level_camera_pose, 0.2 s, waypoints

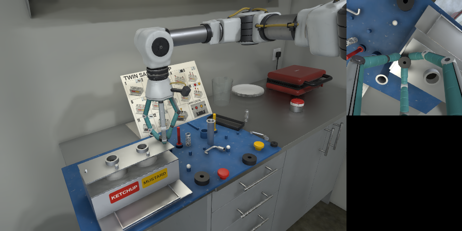R -51 373 614, 0 100 5, -80 3 -60, 19, tips 0 -14 198, 13 8 199, -15 9 199. Base. Camera 525, -2 43 90, 100 6 0
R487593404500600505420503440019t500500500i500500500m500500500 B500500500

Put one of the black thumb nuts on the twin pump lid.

R487594404500600503421502438005t500508497i488496496m513492495
